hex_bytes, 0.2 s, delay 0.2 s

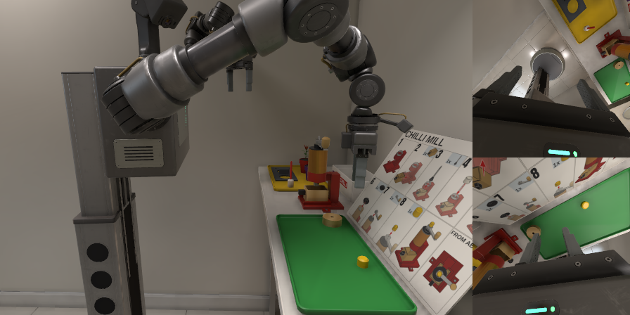R 291 203 644, 0 100 0, -28 0 -96, 43. L 12 -21 1108, 0 100 0, 58 0 -82, 110. Camera 364, 0 22 98, 100 1 0

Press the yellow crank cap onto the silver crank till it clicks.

8329C396980580085F9AC8007FF800800800800000
